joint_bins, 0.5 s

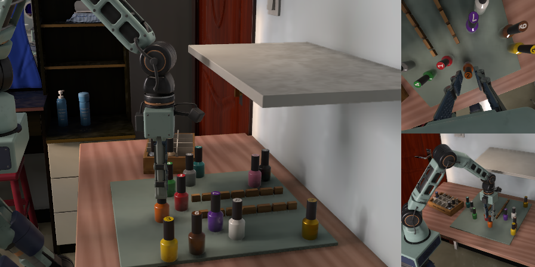R joints 51 31 22 108 -16 44 -9, 423 -258 95, 0 0 -100, -19 -98 0, 35. Torso joints 319. Base. Camera 290 -1277 536, 20 93 -30, 98 -21 0

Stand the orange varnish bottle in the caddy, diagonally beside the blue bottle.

127 129 128 126 128 131 128 23 128 128 128 128
